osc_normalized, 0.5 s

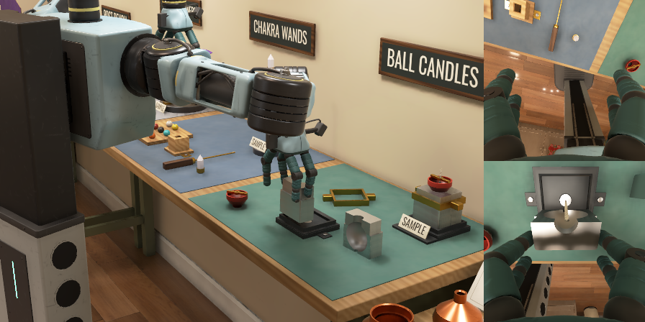R 298 -330 102, 0 0 -100, -26 -97 0, 65, tips 18 -39 131, 19 43 131, -19 52 131, -19 -52 131. L 385 109 295, 0 0 -100, 0 -100 0, 112, tips 19 66 131, 19 -66 131, -19 -66 131, -19 66 131. Camera -776 -1222 643, 68 65 -33, 69 -73 -1

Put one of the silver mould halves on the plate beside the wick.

[0.036, -0.010, -0.078, -0.007, -0.008, -0.014, 0.11, 0.000, 0.000, 0.000, 0.000, 0.000, 0.000, 0.000, 0.000, 0.000, 0.000, 0.000, 0.000, 0.000, 0.000, 0.000, 0.000, 0.000, 0.000, -1.00, 0.000, 0.000, 0.000, 0.000, 0.000, 0.000, 0.000, 0.000, 0.000, 0.000, 0.000, 0.000]
